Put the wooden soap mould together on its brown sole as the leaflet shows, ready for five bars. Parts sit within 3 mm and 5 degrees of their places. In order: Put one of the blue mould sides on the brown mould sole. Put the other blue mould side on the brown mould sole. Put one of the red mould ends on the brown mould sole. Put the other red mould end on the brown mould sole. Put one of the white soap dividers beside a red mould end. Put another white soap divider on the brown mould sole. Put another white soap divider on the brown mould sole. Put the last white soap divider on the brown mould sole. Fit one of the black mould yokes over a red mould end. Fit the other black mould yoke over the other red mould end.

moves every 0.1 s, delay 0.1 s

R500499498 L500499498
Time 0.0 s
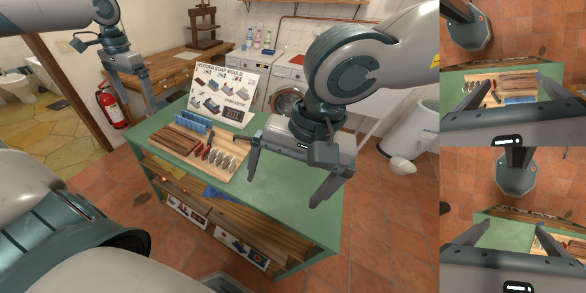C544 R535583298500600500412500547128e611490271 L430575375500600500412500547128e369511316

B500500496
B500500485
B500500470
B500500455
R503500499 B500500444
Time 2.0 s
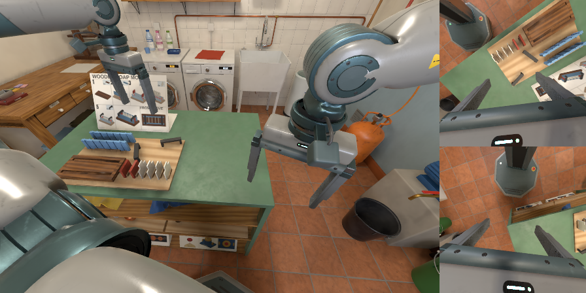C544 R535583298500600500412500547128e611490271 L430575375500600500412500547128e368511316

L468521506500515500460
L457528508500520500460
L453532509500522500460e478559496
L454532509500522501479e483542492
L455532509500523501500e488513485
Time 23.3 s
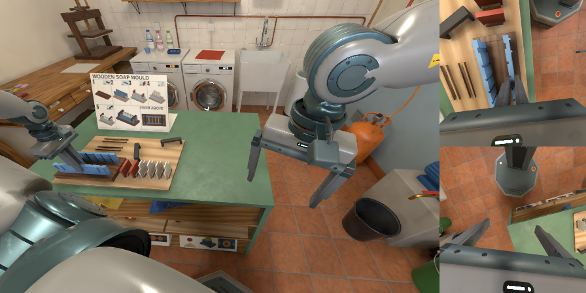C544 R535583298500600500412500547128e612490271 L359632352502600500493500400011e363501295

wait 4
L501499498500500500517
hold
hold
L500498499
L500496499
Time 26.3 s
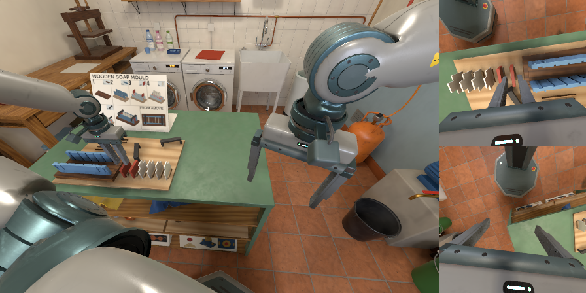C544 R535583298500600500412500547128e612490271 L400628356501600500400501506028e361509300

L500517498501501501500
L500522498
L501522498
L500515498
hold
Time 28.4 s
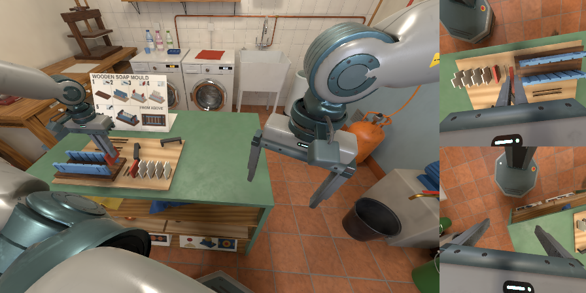C544 R535583298500600500412500547128e611490271 L391616357500600501400500507009e361501291

L421497506
L420501506
L420503505
L424504505
L432506504
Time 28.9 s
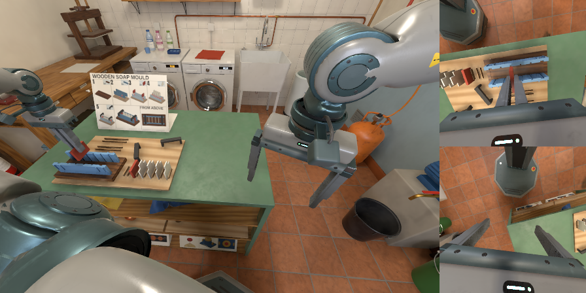C544 R535583298500600500412500547128e612490271 L360614360502600500400502507009e357506284

L447509503
L464511502
L479509500
hold
hold
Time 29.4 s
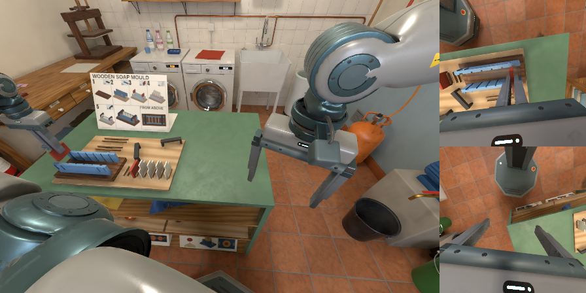C544 R535583298500600500412500547128e612490271 L339617361501600500400501507009e354513285

hold
L500499499
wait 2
L501501499
L501503499
L501505499
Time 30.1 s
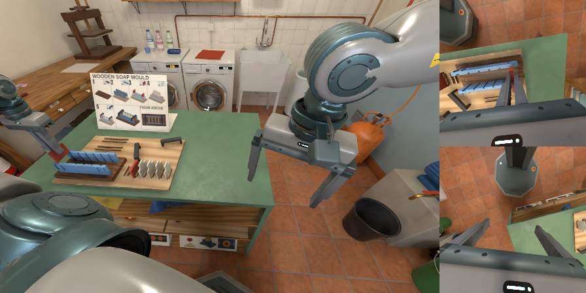C544 R535583298500600500412500547128e612490271 L338618361500600500400500507009e354514285

L501505499
L501505499
L501506499
L501506499
L500506499
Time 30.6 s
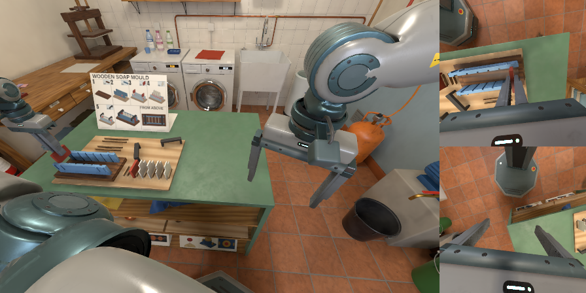C544 R535583298500600500412500547128e612490271 L338621362500600500400500507009e354515286

L500506498
L500506498
L500505498
L501505499
L501505499
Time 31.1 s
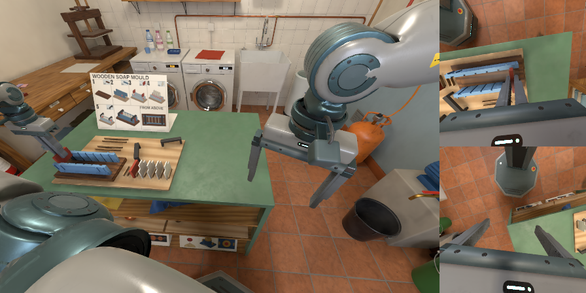C544 R535583298500600500412500547128e612490271 L338624361500600500400500507009e353516287

L501506499
L501506499
L500506499
L500506498
L500506498
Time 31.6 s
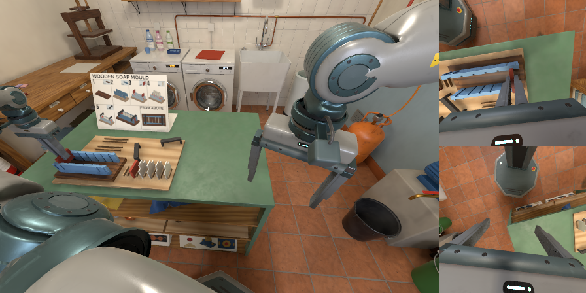C544 R535583298500600500412500547128e612490271 L338627362500600500400500507009e353518288

L501506499
L501506499
L501506499
L501505498
L501505499
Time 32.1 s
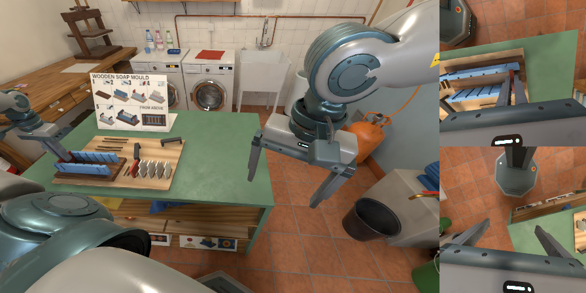C544 R535583298500600500412500547128e612490271 L338630362500600500400500507009e353519289

L501505499
L501504499
hold
hold
L500500498500500500519
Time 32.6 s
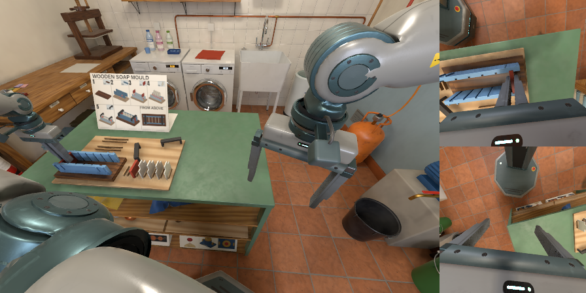C544 R535583298500600500412500547128e612490271 L338632362500600501400500507009e353520290

hold
hold
hold
L501497499
L501488499
L502478499e503489498
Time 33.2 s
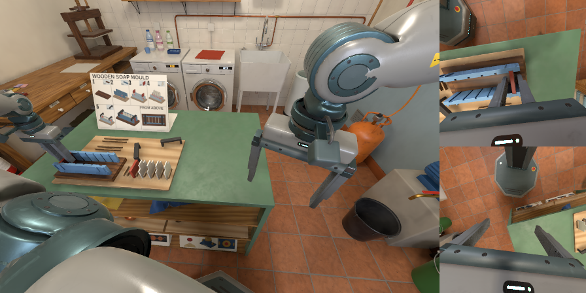C544 R535583298500600500412500547128e612490271 L338632361500600500400500507028e353520290

L507468498
L516465497
L535474496
L552486494
L566497493
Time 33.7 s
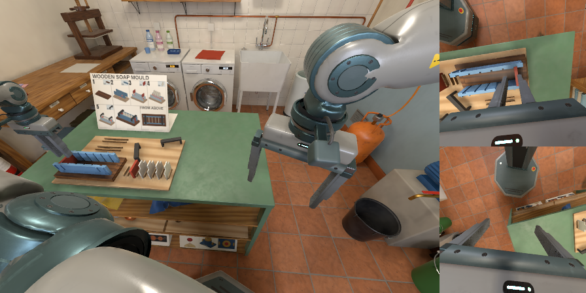C544 R535583298500600500412500547128e612490271 L343622361500600501400500507028e354513287

L572501493
L574503492
L574503492
L574503491
L575504492
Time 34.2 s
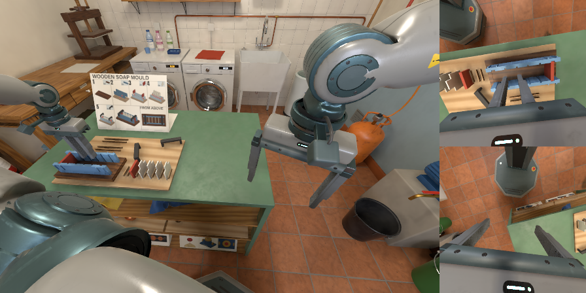C544 R535583298500600500412500547128e612490271 L371622359499600500400499507028e358507289

L575504492
L573504492
L563505493
L551507494
L534510495
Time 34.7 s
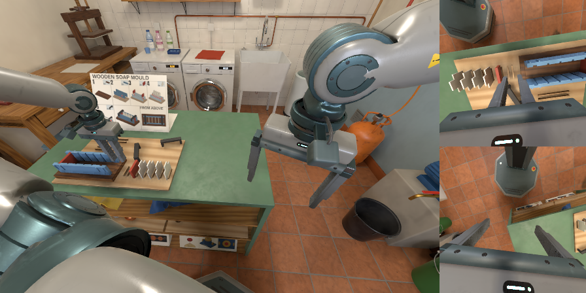C544 R535583298500600500412500547128e611490271 L401624356499600500400499507028e360509299

L521511496
L510508498500499499500
hold
hold
hold
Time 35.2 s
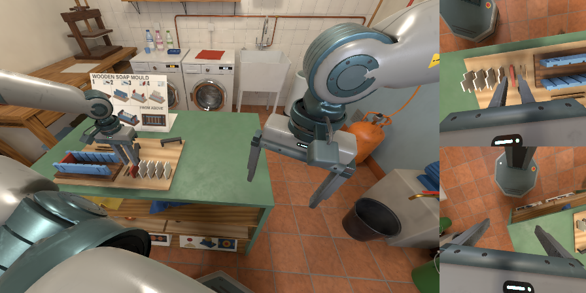C544 R535583298500600500412500547128e611490271 L410628355500600500400500507028e360514304

hold
L500508498
L500518498500501500500
L500524498
L501523498
L500515499
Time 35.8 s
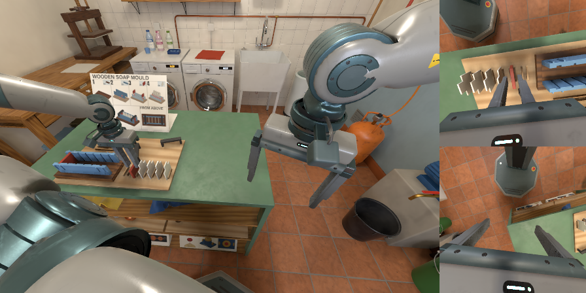C544 R535583298500600500412500547128e611490271 L410633355500600500400500507028e360517306

hold
hold
hold
hold
hold
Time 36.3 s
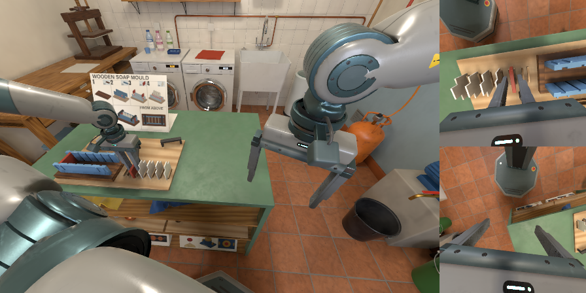C544 R535583298500600500412500547128e611490271 L410637355500600500400500507028e359520307

L500499499500500500472
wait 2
L501499498
L500494498
L500485498
L492471500
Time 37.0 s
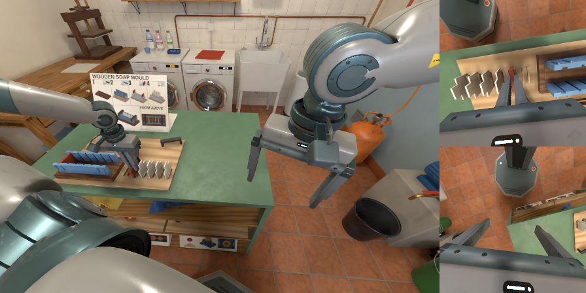C544 R535583298500600500412500547128e612490271 L410637355500600500400500507009e360520307

L481457501
L465450503
L449451505
L440461505
L439475506
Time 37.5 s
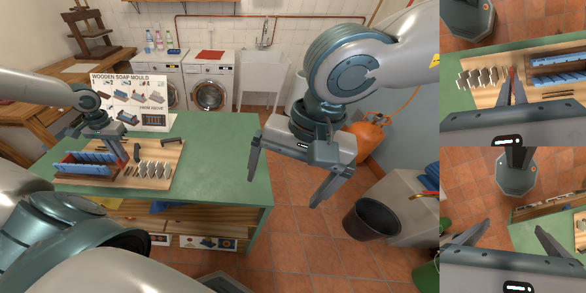C544 R535583298500600500412500547128e611490271 L400621356500600500400500507009e360507297

L451490504
L468503503
L484508501
hold
hold
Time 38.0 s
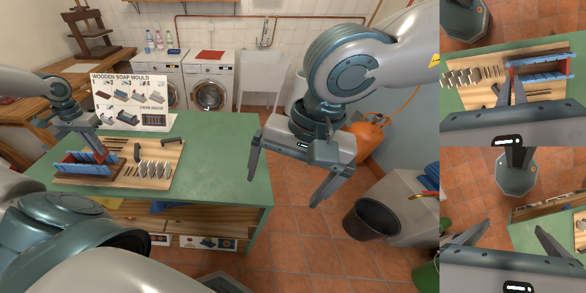C544 R535583298500600500412500547128e612490271 L382617359501600500400501507009e359505290

L500500498
hold
hold
hold
L500501499
L500502498
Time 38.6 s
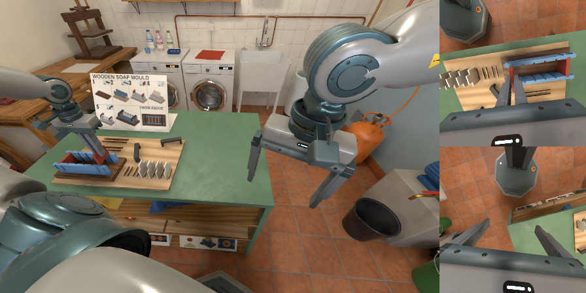C544 R535583298500600500412500547128e612490271 L382618359500600500400500507009e359505290

L500504498
L501505498
L501506499
L501506499
L500506499
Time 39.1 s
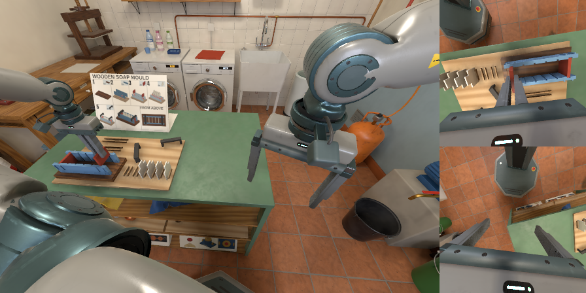C544 R535583298500600500412500547128e612490271 L382620358500600500400500507009e359506291

L500506498
L500506498
L501506499
L501506499
L500506499
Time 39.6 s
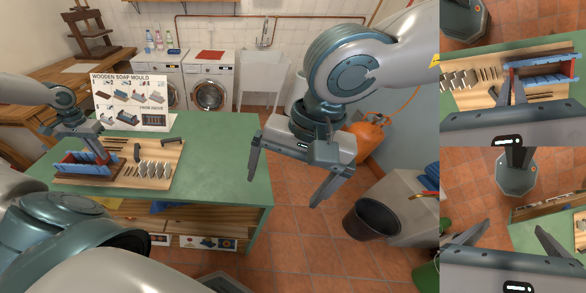C544 R535583298500600500412500547128e612490271 L382623358500600500400500507009e358507292

L500505498
L500505498
L500505498
L501506499
L501506499
